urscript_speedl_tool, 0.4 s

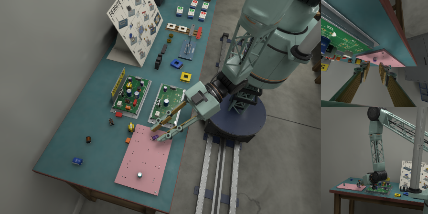R 52 723 357, -77 45 -45, 51 0 -86, 38. Base. Camera 772, 6 84 55, 100 -7 0

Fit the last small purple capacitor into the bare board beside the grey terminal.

speedl(in_tool([0.025, -0.001, 0.013, 0.00, 0.00, 0.00]), a=5)
rq_move(218)
set_base([0.000, 0.000, 0.000])
